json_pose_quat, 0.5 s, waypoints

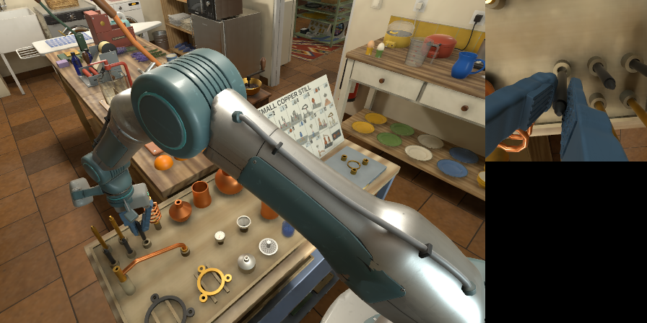R 688 108 97, 0 0 -100, 50 87 0, 11. Base. Camera 148 234 738, 52 -55 -66, -74 -67 -3
{"arm": {"position": [0.688, 0.108, 0.097], "rotation": [0.002, -0.260, -0.966, 0.000], "gripper": 0.011}, "base": [0.000, 0.000, 0.000]}

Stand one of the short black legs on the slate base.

{"arm": {"position": [0.658, 0.067, 0.147], "gripper": 0.000}}
